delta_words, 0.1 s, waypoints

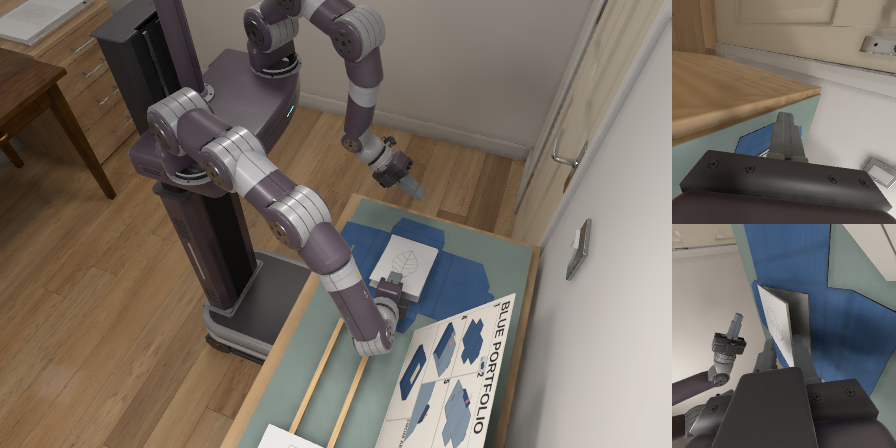R 111 955 577, 27 50 82, -17 86 -47, 26. L 193 940 838, 73 62 -30, 57 -79 -25, 0. Base. Camera 1012, -2 79 62, 100 2 0

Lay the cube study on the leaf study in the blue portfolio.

R left 4 down 13 near 7 tipnear 7 tipleft 2 L right 0 tipaway 0 B500501499
